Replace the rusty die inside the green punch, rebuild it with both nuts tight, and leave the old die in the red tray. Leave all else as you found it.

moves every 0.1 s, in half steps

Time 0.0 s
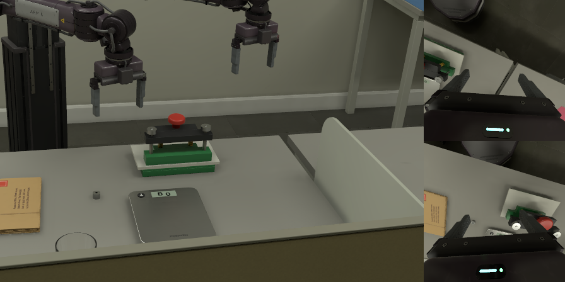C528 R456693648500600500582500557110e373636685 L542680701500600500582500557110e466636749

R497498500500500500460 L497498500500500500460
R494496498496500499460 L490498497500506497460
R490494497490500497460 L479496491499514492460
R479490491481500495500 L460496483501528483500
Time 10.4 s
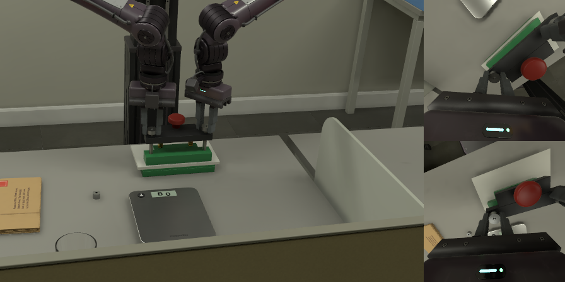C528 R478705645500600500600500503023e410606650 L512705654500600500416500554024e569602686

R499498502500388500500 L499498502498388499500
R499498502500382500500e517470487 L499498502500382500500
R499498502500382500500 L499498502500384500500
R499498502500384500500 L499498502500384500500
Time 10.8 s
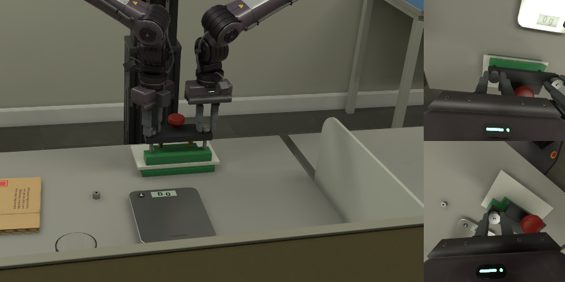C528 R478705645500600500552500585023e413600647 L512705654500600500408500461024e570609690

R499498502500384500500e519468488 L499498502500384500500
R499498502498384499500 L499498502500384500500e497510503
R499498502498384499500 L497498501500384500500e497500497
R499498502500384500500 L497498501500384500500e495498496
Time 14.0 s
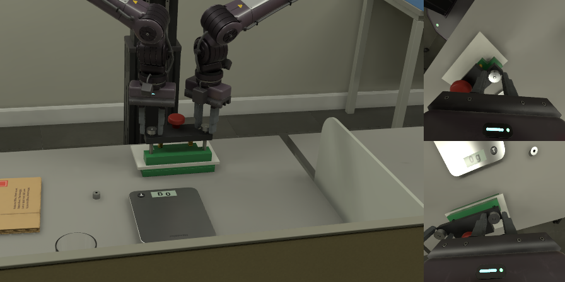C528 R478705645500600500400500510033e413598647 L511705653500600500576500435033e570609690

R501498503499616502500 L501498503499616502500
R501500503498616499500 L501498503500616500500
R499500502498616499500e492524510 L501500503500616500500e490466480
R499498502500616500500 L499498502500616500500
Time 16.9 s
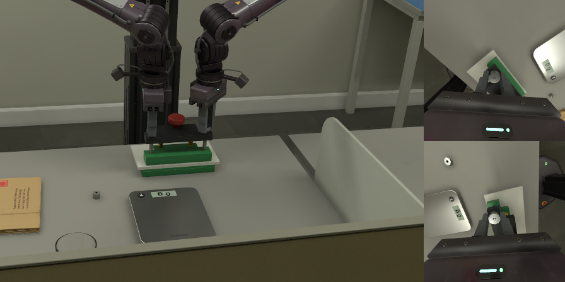C528 R478705645500600500477500597025e410605649 L512705654500600500463500407024e570604687

R499498502500384500500 L499498502500384500500
R499498502500384500500 L499496502500384500500e498526512
R499498502500384500500 L499496502500384500500
R499498502500384500500e519466488 L499496502500384500500
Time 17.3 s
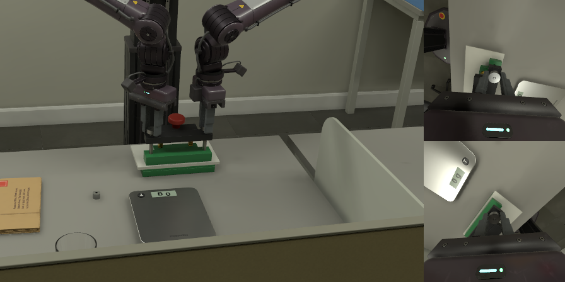C528 R478705645500600500410500544025e413599647 L512705654500600500548500412024e571611691

R499498502500384500500 L499496502500384500500e496508501
R499498502500384500500 L499496502500384500500e496496494
R499498502500384500500 L499496502500384500500e495498496
R499498502500384500500 L499496502500384500500
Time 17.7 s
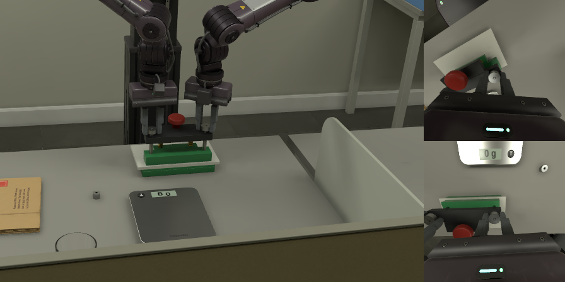C528 R478705645500600500409500458025e418592644 L512705654500600500598500482024e570612692

R499498502500384500500 L499496502500384500500
R499498502498386499500e514484496 L499496502500386500500e494522511
R499498502500424500500 L499496502500424500500
R499498502500472500500 L499496502500472500500
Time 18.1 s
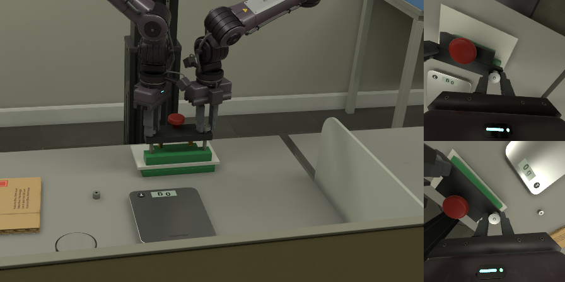C528 R478705645500600500464500407025e421587644 L512705654500600500583500556024e570617694

L499496502500494500500
hold
R499498502500500500510 L499496502500500500510
R499498502500500500508 L499496502500500500508
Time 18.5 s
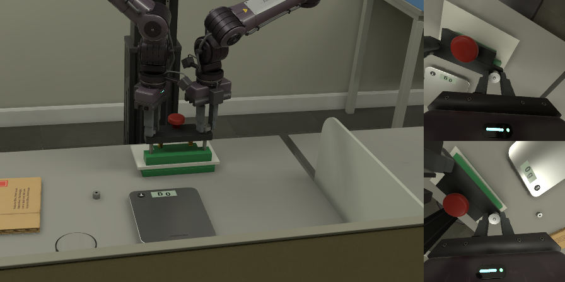C528 R478705645500600500466500406025e421587644 L512705654500600500582500558024e570617694

hold
hold
L499500502
hold
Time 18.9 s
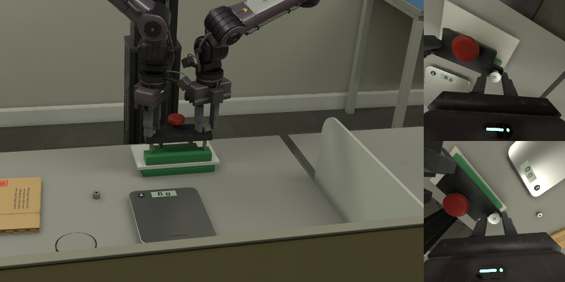C528 R478705645500600500466500406033e421587644 L512704653500600500581500558032e570617694

R499498502500502500500 L499500502500504500500
R499498502500540500500 L499498504500540500500
R499498504500586500500 L501498504500586500500
R499498504500610500500 L499500502500610500500
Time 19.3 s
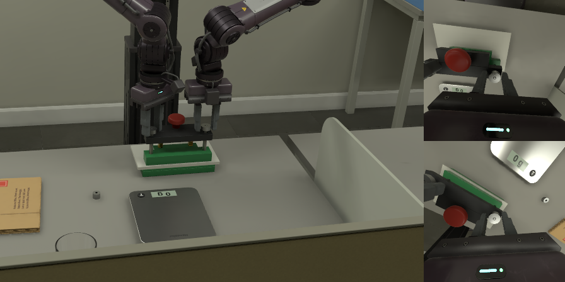C528 R478705645500600500430500429033e418590644 L512705654500600500598500518032e570615693

R499500502500616500500 L500498500500616500500e499468478
R499500502500616500500 L499498502500616500500
R499498502499616502500 L501498503500616500500
R499498502499616502500 L501498504500616500500
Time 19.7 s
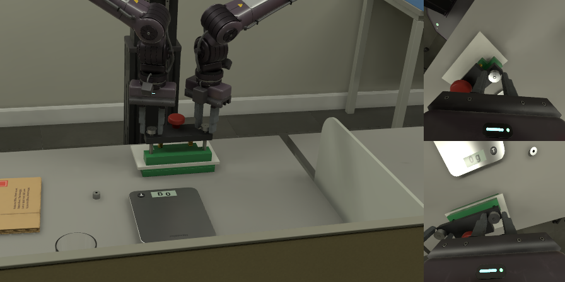C528 R478705645500600500401500510033e414598646 L511705653500600500576500435032e570609689

R499500502500616500500e490526509 L501498503500616500500e494466481
R499500502500616500500 L501498503500616500500
R499498502498614499500 L499498502500616500500
R499498504500614500500 L499500502500616500500e488468481
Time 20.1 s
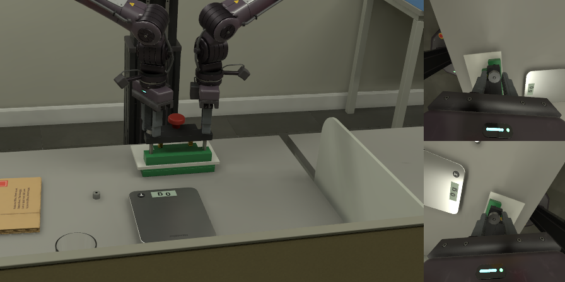C528 R478705645500600500445500583033e410604649 L511705654500600500497500400032e569602686

R501498503500616500500 L499498502500614500500
R502500501500618500500e499524510 L499498502500616500500
R499500502500616500500 L499498502499616502500
R499498502500616500500 L501498503500616500500e483462483
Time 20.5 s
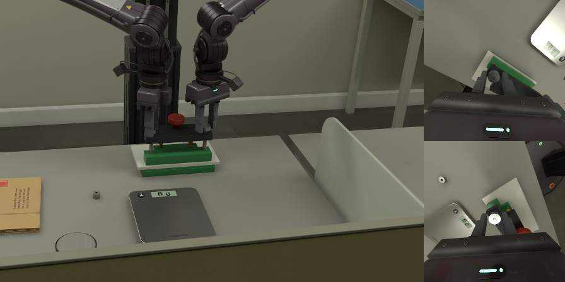C528 R478705645500600500530500595033e409610652 L511705654500600500420500439032e567594682

R499498504500616500500 L501498503500616500500
R501498503500616500500e502512505 L499498502500616500500
R501500503500616500500e504504499 L501498503500616500500e486480491
R502498501500616500500 L501498503500614500500e500498500
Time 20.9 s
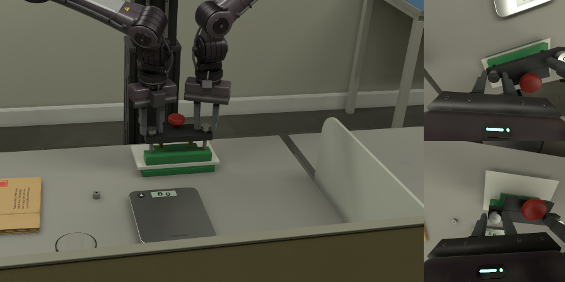C528 R478705645500600500593500536033e408613653 L511704653500600500403500524032e563587679

R501498503500612500467 L501500503499612502467e500498500
R501498503500576500500 L501500503499576502500
R501498504500530500500 L501498503500530500500e498502499
hold
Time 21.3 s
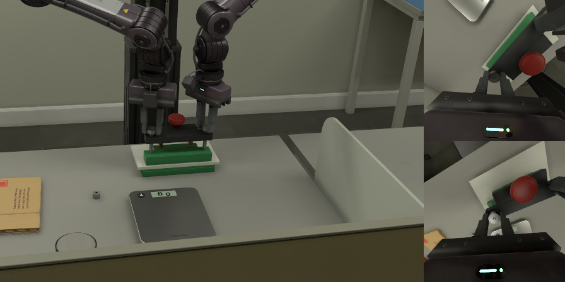C528 R478705645500600500600500491025e408616655 L512705654500600500423500564023e563587679

hold
hold
R499498504500496500500 L499498502500496500500
R499498504500460500500 L499498502500460500500
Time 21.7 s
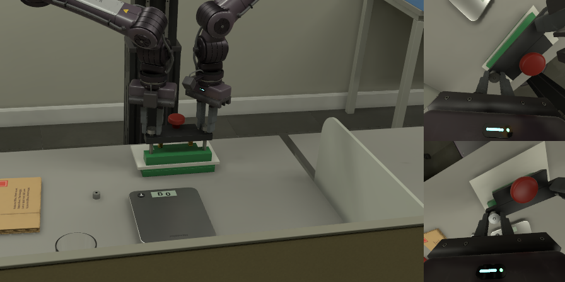C528 R478705645500600500600500496024e408616655 L512705654500600500420500560023e563587679

R499498504500412500500 L499498502500414500500
R499498504500388500500e508474484 L499498502500390500500
R499498504500382500500 L499498502500384500500
R499498504500382500500 L499498502500384500500
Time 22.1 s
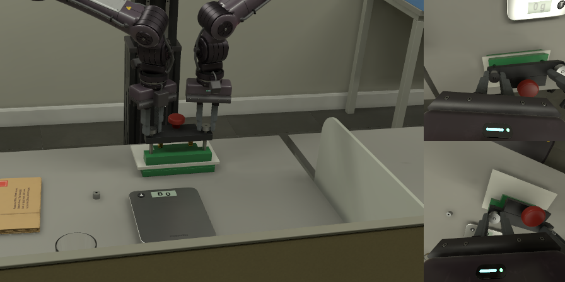C528 R478705645500600500570500572024e408611653 L512705654500600500402500481023e567595682

R499498504500382500500 L499498502500384500500e508532513
R499498502500384500500 L499498502500384500500
R499498502500384500500e512470485 L499498502500384500500
R497498501500384500500 L499498502500384500500
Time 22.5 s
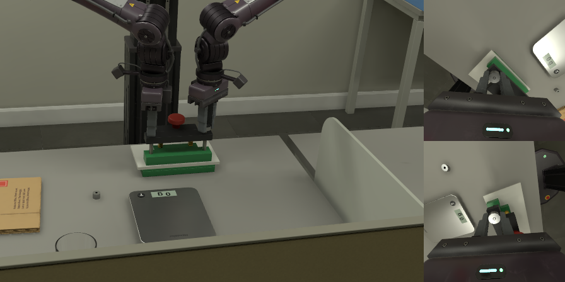C528 R478705645500600500488500599024e410606650 L512704654500600500453500412023e570602686

R497498501500384500500 L499498502500384500500
R497498501500384500500 L497498501500384500500
R497498501500384500500e520468486 L497498501500384500500e499526510
R497498501499384502500 L497498501500384500500
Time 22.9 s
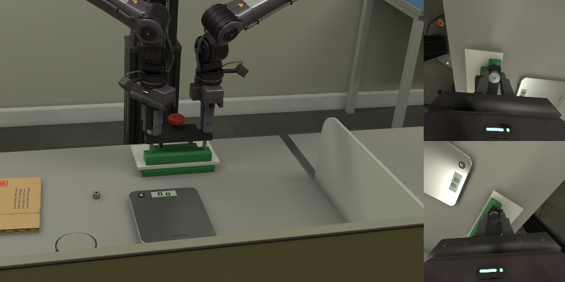C528 R478705645500600500422500562024e413599647 L512704654500600500528500404023e570609690

R499498502499384502500 L499498502500384500500
R499498502500384500500 L499498502500384500500e497508503
R499498502500384500500 L499498502500384500500e497496497
R499498502500384500500 L497498501500384500500e496500499
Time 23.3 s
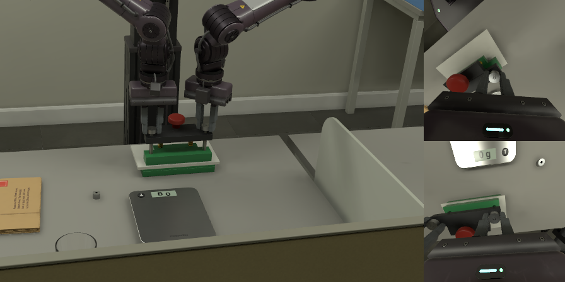C528 R478704645500600500402500478024e417593645 L512704654500600500592500461023e570612691

R499498502500384500500 L497498501500384500500
R499498502500384500500e517480495 L497498501500384500500e497520509
R499498502500388500500e511490498 L499498502500386500500
R499498502500424500500 L500498500500424500500
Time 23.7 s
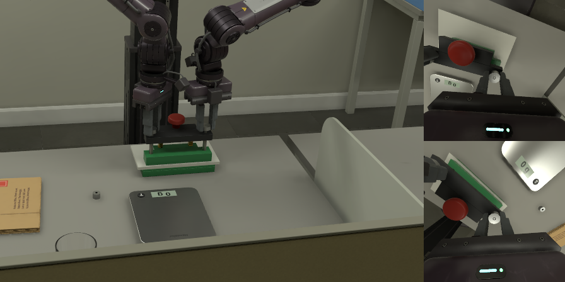C528 R478704645500600500460500408024e420588644 L512704654500600500585500553023e570615693

R499498502500470500500e500500500 L500498500500472500500
hold
L500498500500500500500
R499498502500500500510 L500498500500500500510
R499498502500500500509
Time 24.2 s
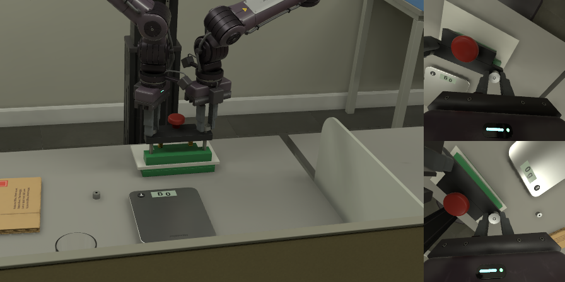C528 R478704645500600500467500406024e420588644 L512704654500600500581500558023e570616694

hold
hold
hold
hold
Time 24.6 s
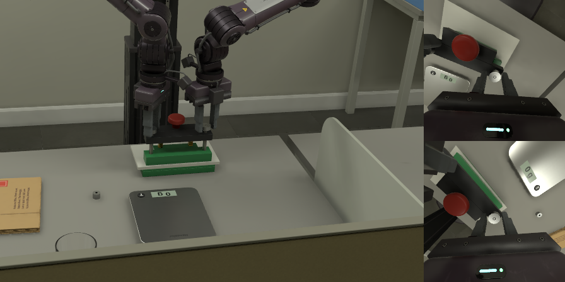C528 R478704645500600500467500406033e420588644 L512704653500600500581500558033e570616694

R499498502500504500500 L499498504500504500500
R499498502498540499500 L499498504500540500500
R499500502498586499500 L499500504500588500500
R499500502500610500500 L499498502500610500500
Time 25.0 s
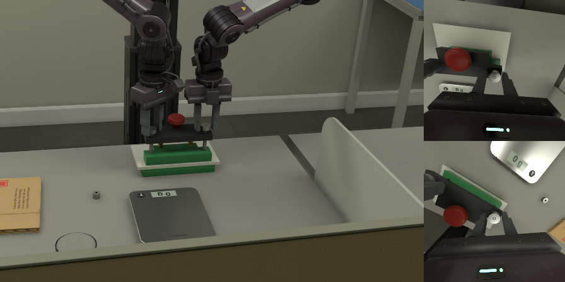C528 R478704645500600500430500429033e418591644 L511704654500600500598500518033e570615693

R499498502500616500500 L499498502500616500500e500470481
R499498502500616500500 L499498502499616502500
R501498503500616500500e488528509 L501498503500616500500
R501500503500616500500 L501498503500616500500
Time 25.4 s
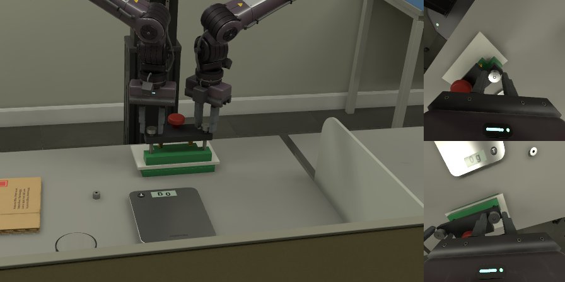C528 R478704645500600500400500510033e413598646 L511704653500600500575500434033e570608689

R499500502500616500500 L499498502500616500500
R499498502500616500500 L501500503500616500500e492466480
R499498502500616500500 L501500503500616500500
R499500502500616500500e496526511 L499498502500614500500
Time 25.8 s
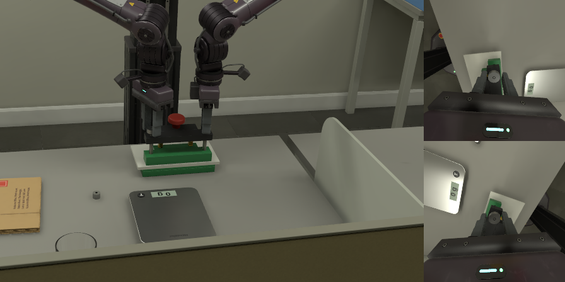C528 R478704645500600500445500584033e410605649 L511704654500600500497500400033e569601685

R499500504500616500500 L499498502500614500500
R501498503500616500500 L499498502500616500500
R501498503500616500500e499522510 L501498503500616500500e485462482
R499498502500614500500 L501498503499616502500
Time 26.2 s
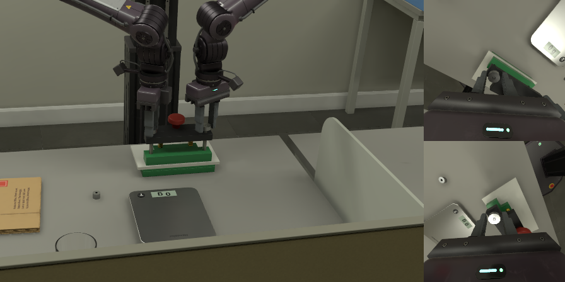C528 R478704645500600500531500595033e409610652 L511704653500600500420500439033e566594682

R499498502500616500500 L501498503499616502500
R501500503500616500500e504504501 L501498503500616500500
R501500503500616500500 L499498502500616500500e484480490
R501498503500616500500 L499498502500616500500e496498499
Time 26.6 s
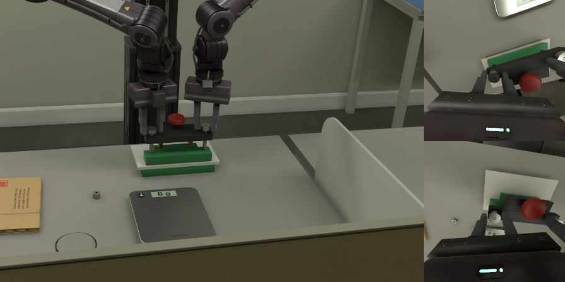C528 R478704645500600500593500536033e408613653 L511704653500600500403500524033e563587679

R499500504500612500467 L501500503500612500467e498504499
R501498503500576500500 L501500503500576500500e500506500
R501498503500530500500 L499498502499530502500
L499498502
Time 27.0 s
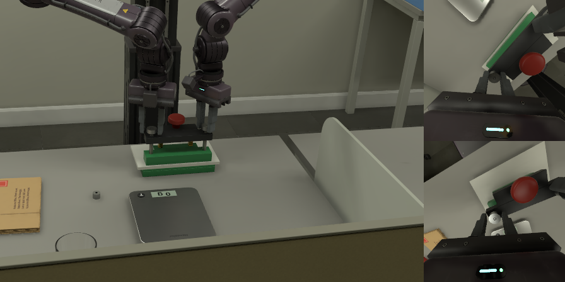C528 R478704645500600500600500492029e407616655 L511704654500600500423500564024e563588679

R499498502500500500500 L499498502500500500500
hold
R499498502500496500500 L499498502500496500500
R499498502500460500500 L499498502500460500500
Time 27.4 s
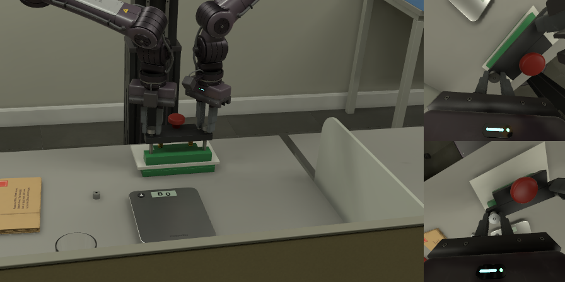C528 R478704645500600500600500493023e407616655 L511704654500600500423500563024e563588679

R499498502500414500500 L499498502500412500500
R499498502500390500500e510472484 L499498502500388500500
R499498502500384500500 L499498502500384500500
R499498502500384500500 L499498502500384500500
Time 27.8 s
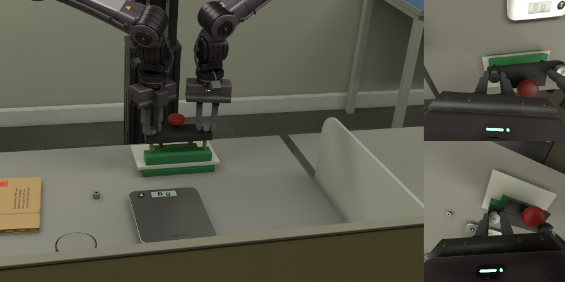C528 R478704645500600500570500572023e408611653 L512704653500600500402500481024e567595682

R499498502500384500500 L499498502500384500500
R499498502500384500500e512472485 L499498502500384500500
R499498502500384500500 L499498502500384500500
R499498502500384500500 L497498501500384500500
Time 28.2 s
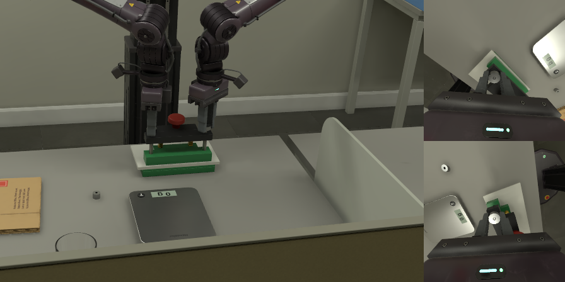C528 R478704645500600500488500599023e410606650 L512704654500600500453500412024e570603687

R499498502500384500500 L497498501500384500500e500526511
R499498502500384500500 L497498501500384500500
R499498502498384499500e517470487 L497498501500384500500
R499498502498384499500 L497498501500384500500
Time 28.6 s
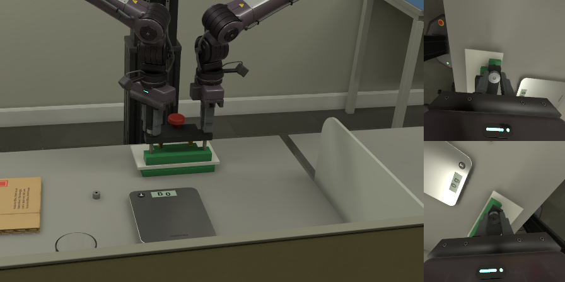C528 R478704645500600500422500562023e412600647 L512704654500600500529500404024e571609690

R499498502500384500500 L497498501500386500500e497510503
R499498502500384500500 L497498501500384500500e496502499
R499498502500384500500 L497498501500384500500e497498497
R499498502500384500500 L498498499500384500500
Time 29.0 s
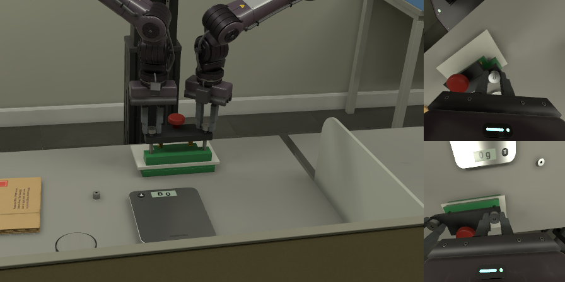C528 R478704645500600500405500468023e416593645 L512704654500600500596500472024e570611691

R499498502500384500500e524464491 L498498499500384500500
R499498502500384500500 L498496499500384500500
R499498502500386500500e514482496 L498496499500388500500
R499498502500424500500 L500498500500424500500
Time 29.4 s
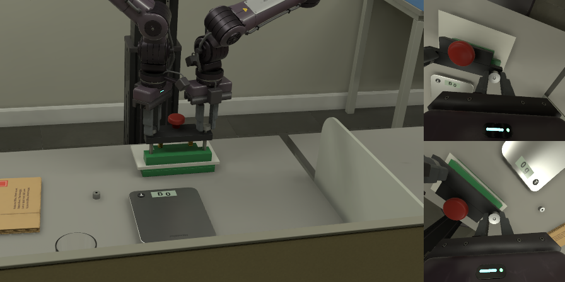C528 R478704645500600500455500411023e420587644 L512704654500600500589500546024e570617694

R499498502500472500500 L500498500500470500500
hold
hold
R499498502500500500510 L500498500498500499510
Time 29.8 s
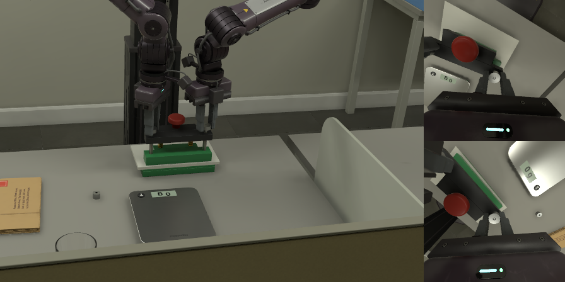C528 R478704645500600500466500406023e421587643 L512704654500600500582500558024e570618695

L500498500498500499509
hold
L500498500500502500500
hold
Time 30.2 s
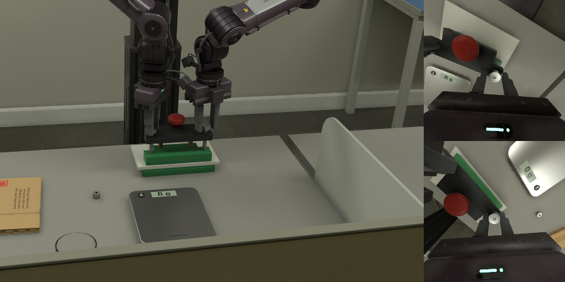C528 R478704645500600500466500406023e421587643 L512704653500600500582500558033e570618695

hold
hold
hold
R499498502500518500500 L499498502500518500500
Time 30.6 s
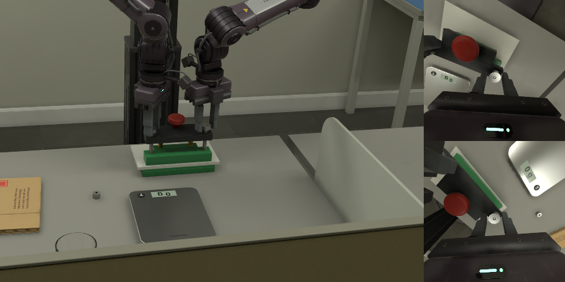C528 R478704645500600500464500407033e421587643 L512704654500600500583500556033e570618695

R499498502500564500500 L499498502500564500500e501480485
R499500502500602500500 L499498502500602500500
R497500501500614500500 L499498502500614500500
R499498502500616500500 L499498504500616500500
